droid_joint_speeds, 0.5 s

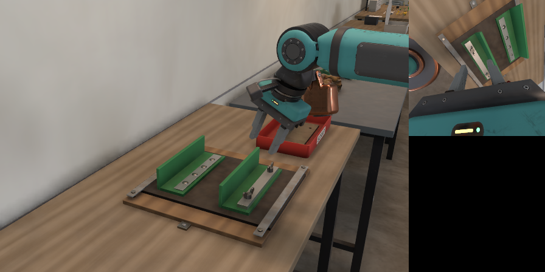R joints 7 -21 112 0 69 94, 509 -57 1034, 33 -4 -94, 92 -18 34, 45. Camera 149 714 1402, 51 -76 -39, -83 -56 1

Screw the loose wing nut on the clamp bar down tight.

done
